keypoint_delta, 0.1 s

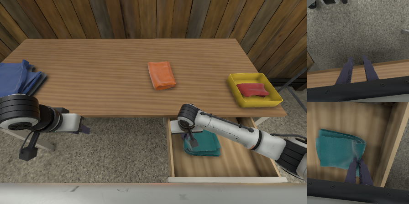R 161 652 247, 16 98 7, -99 16 0, 9. L -282 489 208, 0 97 25, -100 0 -1, 31. Base. Head 0 55. Camera 1351, 0 81 58, 100 0 0

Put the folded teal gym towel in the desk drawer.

R496513500485503498493499498 L500500500 B500500500
